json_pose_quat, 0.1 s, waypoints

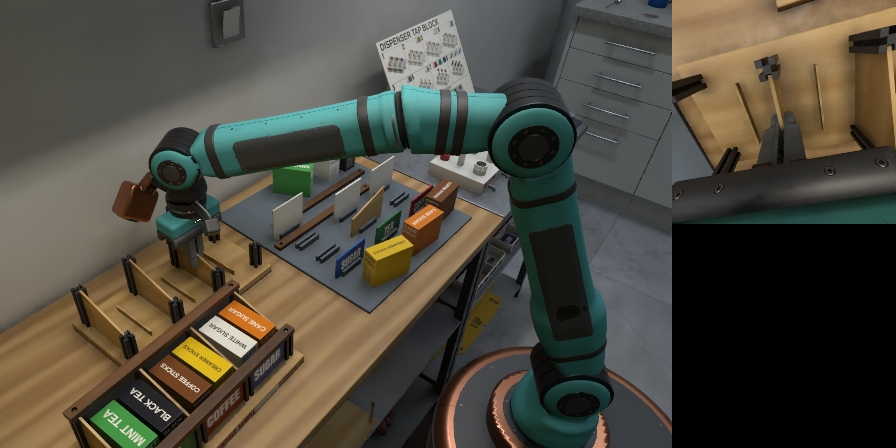R 702 429 67, 0 0 -100, -6 100 0, 3. Camera 20 881 780, 48 -62 -62, -77 -64 5
{"arm": {"position": [0.702, 0.429, 0.067], "rotation": [0.000, -0.028, 1.000, -0.002], "gripper": 0.003}}

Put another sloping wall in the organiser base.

{"arm": {"position": [0.702, 0.429, 0.066], "rotation": [-0.001, -0.028, 1.000, 0.001], "gripper": 0.013}}
